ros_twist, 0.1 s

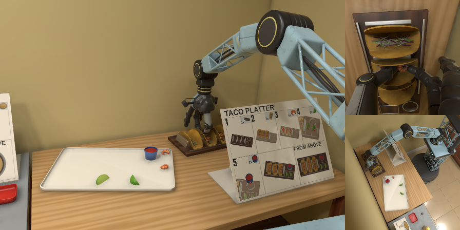R 934 36 907, -1 0 -100, 99 10 -1, 23, tips 0 -25 176, 30 98 175, 0 22 177, -30 98 174. Camera -207 509 1461, 89 -26 -37, -27 -96 4

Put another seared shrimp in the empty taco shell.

twist: {linear: {x: 0.000, y: 0.000, z: 0.000}, angular: {x: 0.00, y: 0.00, z: 0.00}}
gripper: {position: 0.024}
thumb: {thumb_x: 0.000, thumb_y: 0.000, thumb_z: 0.000}
index: {index_x: 0.000, index_y: 0.045, index_z: -0.032}
middle: {middle_x: 0.000, middle_y: 0.011, middle_z: 0.000}
ring: {ring_x: 0.000, ring_y: 0.034, ring_z: -0.021}
